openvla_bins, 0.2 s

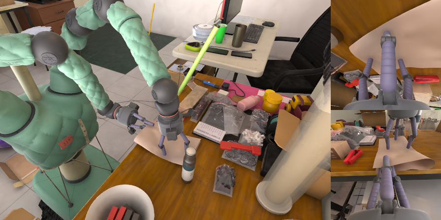R -57 67 791, 88 32 -35, -40 12 -91, 12. L 36 138 711, 15 80 58, -87 -17 47, 79. Camera 582, 0 -76 -65

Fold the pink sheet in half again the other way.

124 124 128 127 130 126 36 128 128 128 128 128 128 198
